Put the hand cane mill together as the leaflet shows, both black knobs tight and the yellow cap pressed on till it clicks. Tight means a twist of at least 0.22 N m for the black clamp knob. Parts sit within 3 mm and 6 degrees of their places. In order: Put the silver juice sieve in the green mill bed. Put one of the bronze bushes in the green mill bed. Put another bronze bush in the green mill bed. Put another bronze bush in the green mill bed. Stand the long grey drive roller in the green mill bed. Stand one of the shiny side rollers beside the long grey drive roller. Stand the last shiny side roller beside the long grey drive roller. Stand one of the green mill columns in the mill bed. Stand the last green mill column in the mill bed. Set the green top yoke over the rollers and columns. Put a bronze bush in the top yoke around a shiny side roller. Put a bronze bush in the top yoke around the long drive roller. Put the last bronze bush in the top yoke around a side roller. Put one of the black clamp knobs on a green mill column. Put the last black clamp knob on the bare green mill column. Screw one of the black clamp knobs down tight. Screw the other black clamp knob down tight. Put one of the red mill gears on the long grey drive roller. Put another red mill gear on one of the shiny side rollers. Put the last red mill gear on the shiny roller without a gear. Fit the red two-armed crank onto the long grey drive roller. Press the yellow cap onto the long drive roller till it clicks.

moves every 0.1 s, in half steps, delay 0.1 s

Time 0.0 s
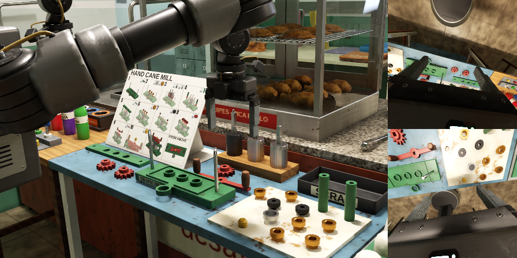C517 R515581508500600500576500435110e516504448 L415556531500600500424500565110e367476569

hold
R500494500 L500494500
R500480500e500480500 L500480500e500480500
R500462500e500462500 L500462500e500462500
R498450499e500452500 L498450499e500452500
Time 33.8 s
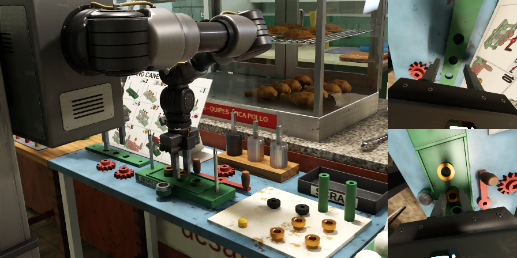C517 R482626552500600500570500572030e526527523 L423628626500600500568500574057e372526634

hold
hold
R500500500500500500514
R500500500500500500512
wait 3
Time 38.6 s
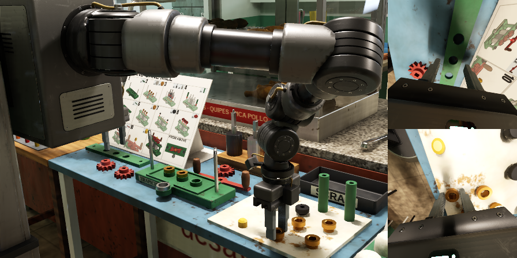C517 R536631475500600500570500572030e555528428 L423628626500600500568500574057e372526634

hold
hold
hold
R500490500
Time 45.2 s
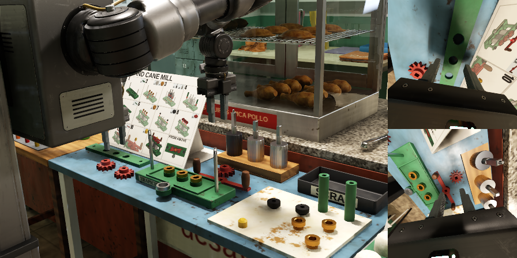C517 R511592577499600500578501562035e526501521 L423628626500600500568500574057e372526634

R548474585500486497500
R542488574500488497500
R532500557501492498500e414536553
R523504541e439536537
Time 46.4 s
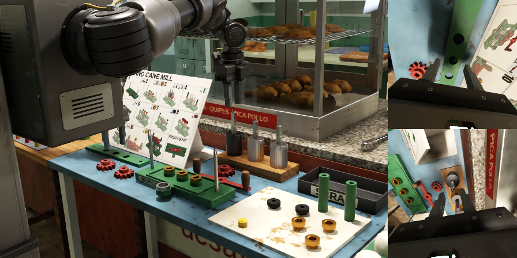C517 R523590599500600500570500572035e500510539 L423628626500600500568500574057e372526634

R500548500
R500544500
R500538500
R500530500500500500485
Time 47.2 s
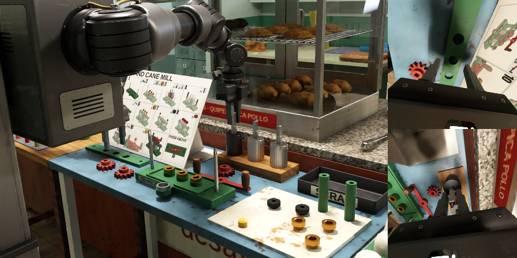C517 R523604599500600500569500572020e499521540 L423628626500600500568500574057e372526634

hold
R500500500500500500480
hold
hold
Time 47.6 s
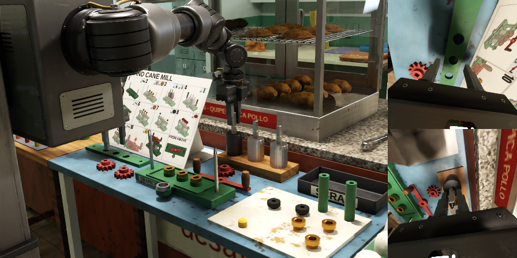C517 R523604599500600500569500572019e499521540 L423628626500600500568500574057e372526634

hold
hold
hold
R501488498
R501476498
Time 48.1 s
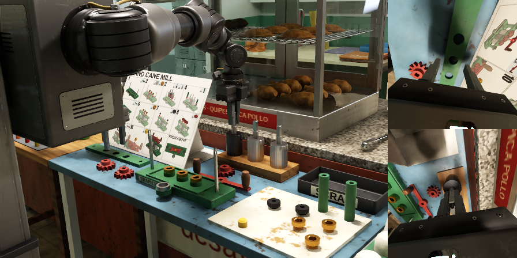C517 R523604599500600500569500572011e499521540 L423628626500600500568500574057e372526634

R501456498
R497442497
R485426481501498498500
R469426462500494500500
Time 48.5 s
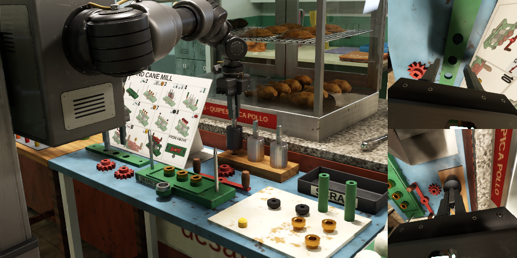C517 R523598599500600499569501572011e500517539 L423628626500600500568500574057e372526634

R449432442500490500500
R434448424500486503500
R425458413502486501500e579442434
R422468410500486503500e560458444
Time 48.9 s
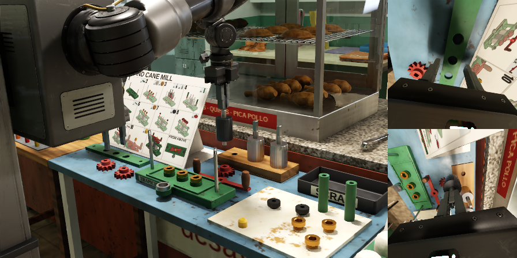C517 R513587587501600500564499577011e515501530 L423628626500600500568500574057e372526634

R420480409499486502500e544472456
R420488409499486502500e534480464
R422498410499486502500e525490474
R423506412497486503500e516500485
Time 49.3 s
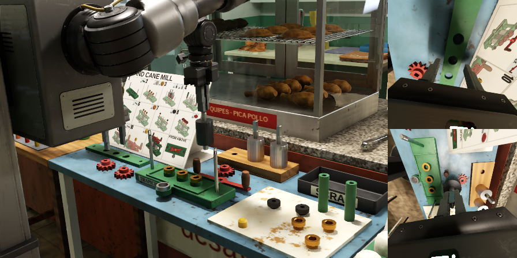C517 R498585570501600501556499583011e525495520 L423628626500600500568500574057e372526634

R431514421497488503500e508506494
R442516433499490502500e502510501
R457516452e499512504
R471512467e499510504
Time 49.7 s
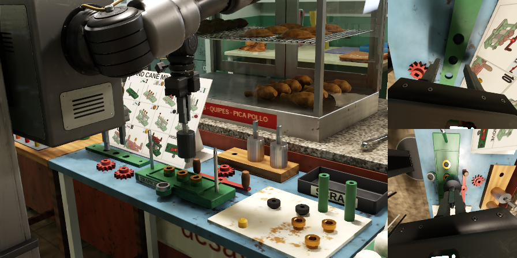C517 R485588555500600501549499587011e528496518 L423628626500600500568500574057e372526634

R485506484e497504503
Re499500502
hold
hold
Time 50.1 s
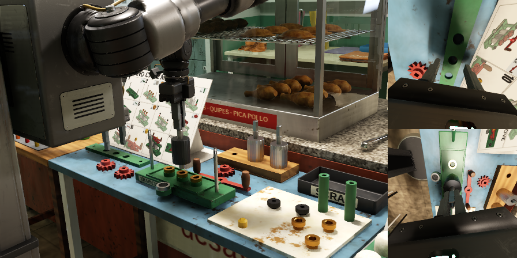C517 R483591552500600500549500587011e528499519 L423628626500600500568500574057e372526634

hold
hold
hold
R500490497
R498490496
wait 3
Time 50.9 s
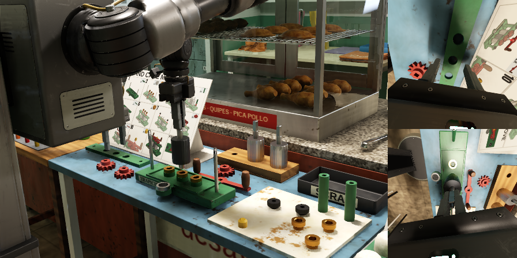C517 R482591552500600500549500587011e528498518 L423628626500600500568500574057e372526634

R498500499
R498508499500498500500e496506505
R498512499e496506505
R500510500e497508503
R498508499e497506503
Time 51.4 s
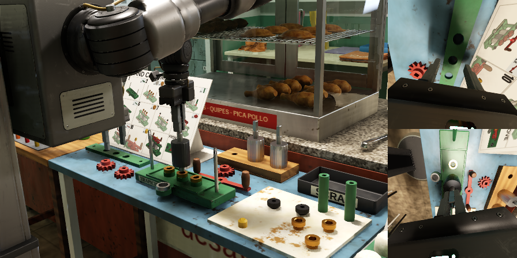C517 R482593552500600500548500588011e528500519 L423628626500600500568500574057e372526634

R498508499e496508505
R498510499e500512503
R498512499e500516503
R498510499e497506503
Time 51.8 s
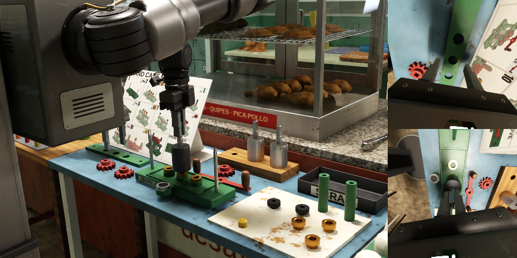C517 R482597552500600500548500588011e528503520 L423628626500600500568500574057e372526634

R498506499e499502502
Re500502500
Re500502500
hold
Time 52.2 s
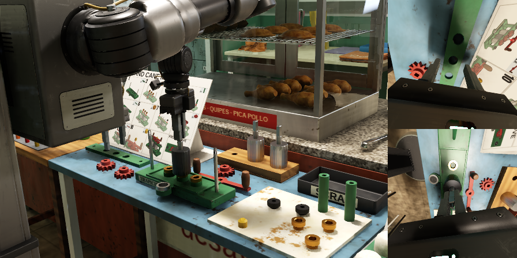C517 R482599552500600500548500588011e528505520 L423628626500600500568500574057e372526634

hold
hold
R498492499
hold
R500492500
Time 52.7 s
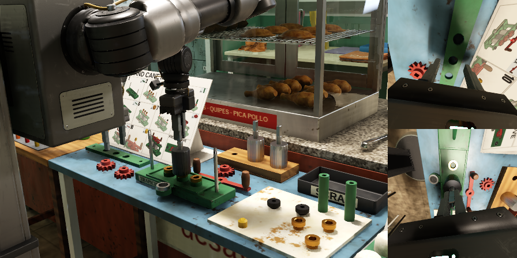C517 R482599552500600500548500588011e528505520 L423628626500600500568500574057e372526634

hold
R498492499
hold
hold
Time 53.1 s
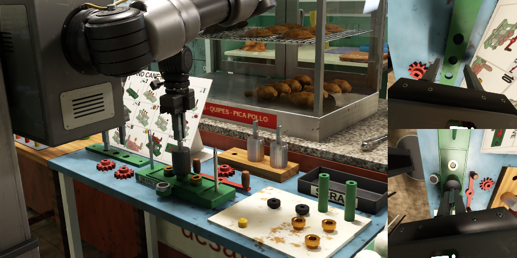C517 R482599552500600500548500588011e528505520 L423628626500600500568500574057e372526634

hold
hold
R498498499500500500514
R498498499500500500510
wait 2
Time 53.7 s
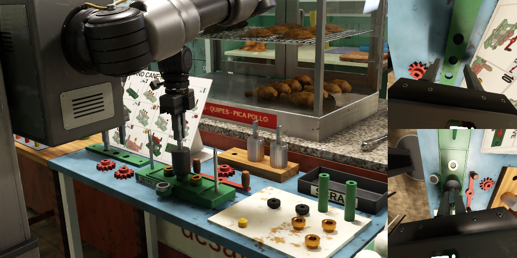C517 R482599552500600500548500588011e528505520 L423628626500600500568500574057e372526634

hold
hold
hold
hold
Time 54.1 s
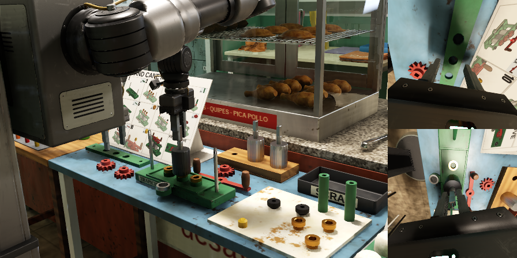C517 R482599552500600500548500588021e528505520 L423628626500600500568500574057e372526634

R501492498
R501478498
R500454500e498454490
R500434500e488424487
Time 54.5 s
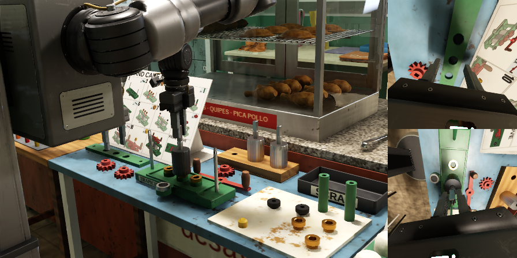C517 R482596552500600500548500588021e528503520 L423628626500600500568500574057e372526634

R516428503500502500514e498424475
R543438508500504500500e512446465
R573460516500508500500e527472460
R594482523500512500500e531490461
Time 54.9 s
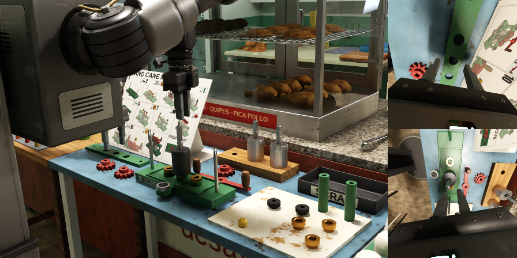C517 R487583553500600500550500587030e528490515 L423628626500600500568500574057e372526634

R604500524499512502500
R605506526500512500500
R602510526500512500500
R602514526501514498500
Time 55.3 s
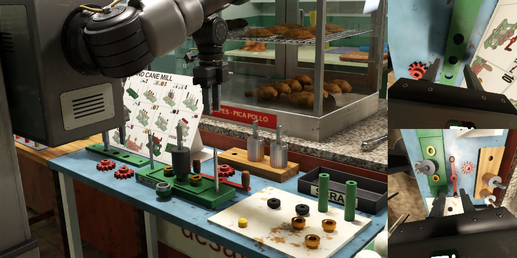C517 R508582558499600500557501582035e534490508 L423628626500600500568500574057e372526634

R604516524501514498500
R604518524500512497500
R602520526500512497500e499518510
R600524526500512500500e495520514
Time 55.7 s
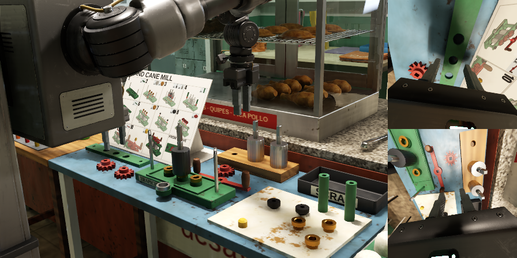C517 R529586563499600500564501577035e537494506 L423628626500600500568500574057e372526634

R594522523501512498500
R585520521501510498500
R569518518501508498500
R552516514
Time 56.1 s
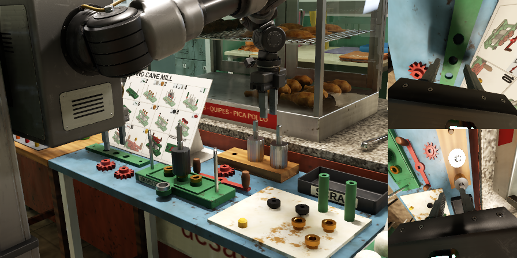C517 R548590568499600500570501571035e536499510 L423628626500600500568500574057e372526634

R533510511
R514504505
hold
hold
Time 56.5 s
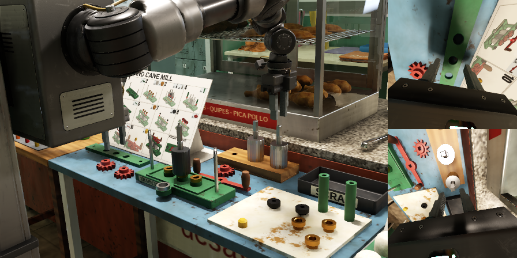C517 R553592569500600500571500571035e534503513 L423628626500600500568500574057e372526634

hold
R502514501500498500500
R502528501500496500500
R500542503
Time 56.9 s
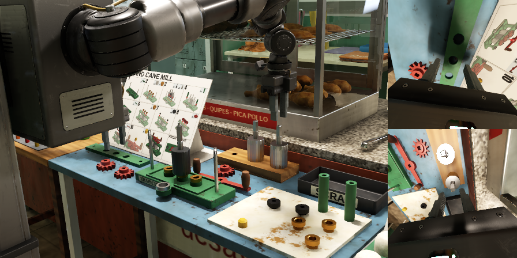C517 R554594569500600500570500571035e534503513 L423628626500600500568500574057e372526634

R502544501
R500540500
R500532497500500500485
R500522500
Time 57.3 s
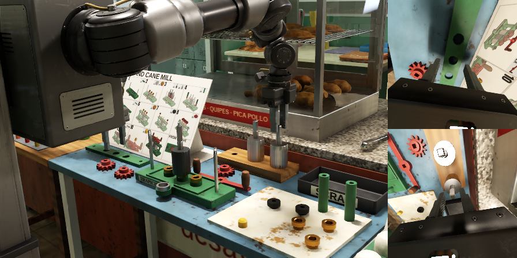C517 R554602570500600500569500572035e534509514 L423628626500600500568500574057e372526634

R500516500
hold
hold
hold
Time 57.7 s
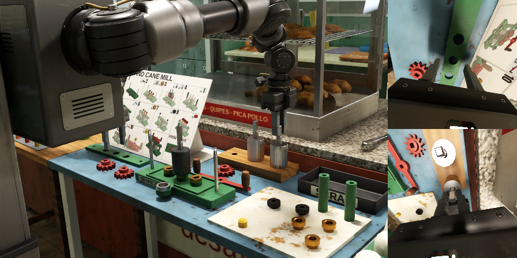C517 R554605570500600500569500572020e534512515 L423628626500600500568500574057e372526634

R500500500500500500480
hold
hold
hold
hold
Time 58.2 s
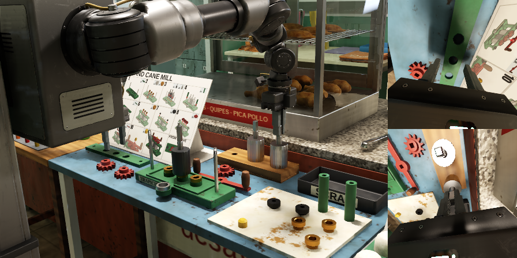C517 R554605570500600500570500572011e534512515 L423628626500600500568500574057e372526634

hold
R498490499
R498478499
R500458500
R500438500
R494414500
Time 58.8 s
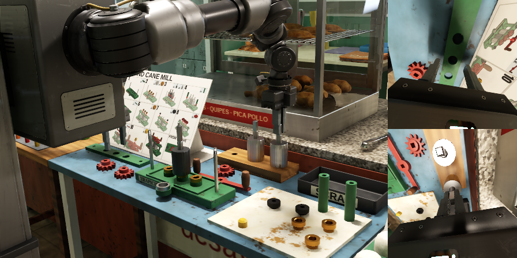C517 R554602570499600499569501572011e534510514 L423628626500600500568500574057e372526634

R489402498
R479392497
R467390495
R453388496
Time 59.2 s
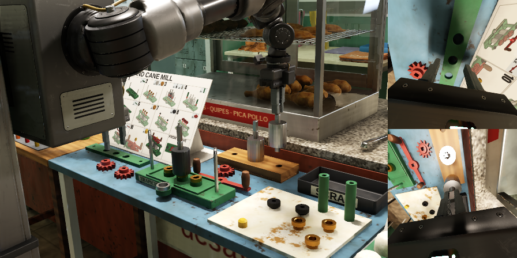C517 R552586569500600499569501572011e534499512 L423628626500600500568500574057e372526634

R440392496e483420480
R426400494e477418480
R416408493e472418481
R407418491e469426484
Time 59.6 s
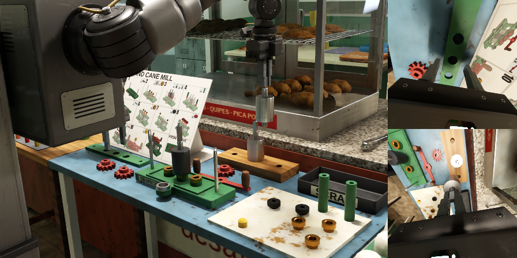C517 R541566569500600500569500572011e531484508 L423628626500600500568500574057e372526634

R402428491e469438486
R394442490e467444489
R392452490e464448493
R387466489e466460499
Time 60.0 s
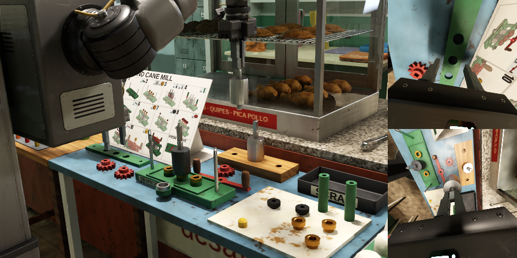C517 R522553567500600500569500572011e525471505 L423628626500600500568500574057e372526634

R386480488e471476509
R383498488e473490519
R387514489e475502529
R394536490e477516538
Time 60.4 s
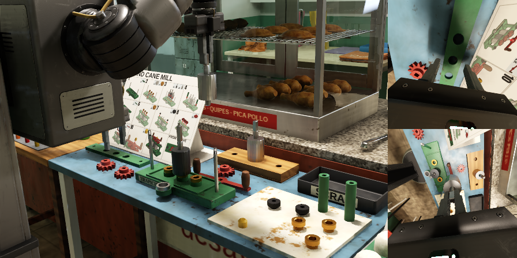C517 R500550565500600500570500572011e519466507 L423628626500600500568500574057e372526634

R404552491e477528544
R417568491e479540548
R430582492e481552552
R448590492e485560551
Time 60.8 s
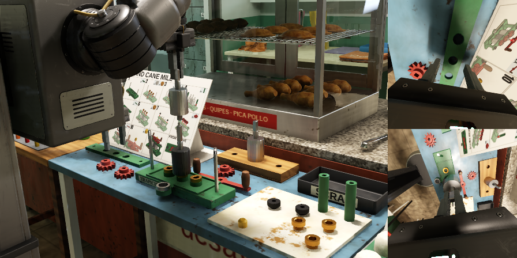C517 R480561564500600500569500572011e515472515 L423628626500600500568500574057e372526634

R463596494e488564548
R477590496e491564540
R487574497e495556530
R495554496e496542520
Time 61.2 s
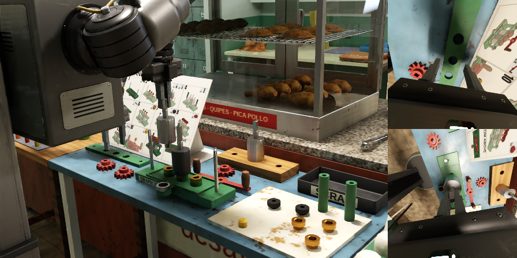C517 R472581563500600500569500572011e513485525 L423628626500600500568500574057e372526634

R495536496e497530513
R498514496e499512504
Re499500502
hold
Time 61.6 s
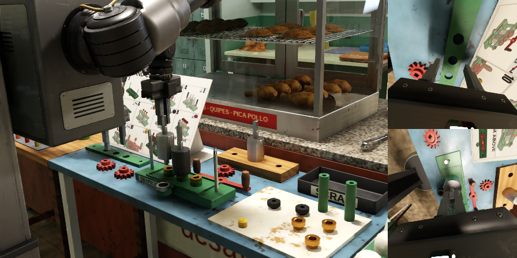C517 R471591563500600500569500572011e513492528 L423628626500600500568500574057e372526634

hold
R500492500
R503496497
R507502492500502500500
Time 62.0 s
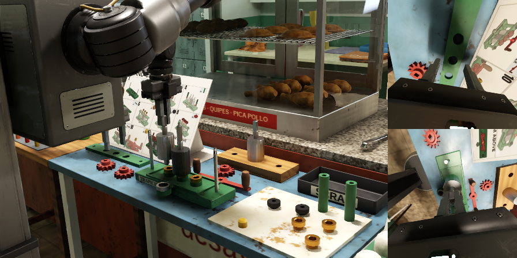C517 R471591563500600500569500572011e513492528 L423628626500600500568500574057e372526634

R508508491
R505510494
R501510496
R498508499
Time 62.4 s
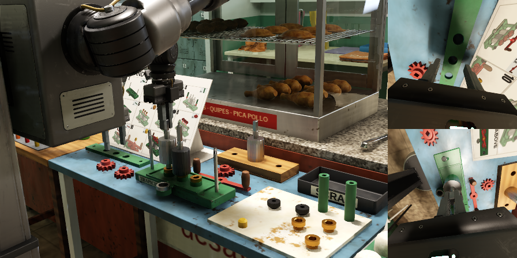C517 R473594562500600500570501571011e515494528 L423628626500600500568500574057e372526634

R498510499
R498512499
R500512497e496510505
R498508499e493504505
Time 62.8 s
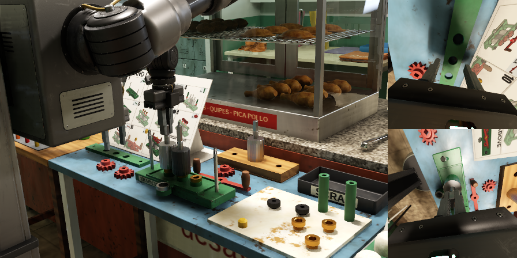C517 R473598562500600500570500571011e515497529 L423628626500600500568500574057e372526634

R498502499e495502503
Re500500500
hold
hold
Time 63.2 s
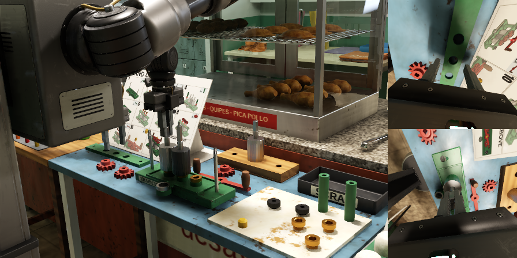C517 R473599561500600500570500571011e514498529 L423628626500600500568500574057e372526634

R500492500500500500500
hold
hold
hold
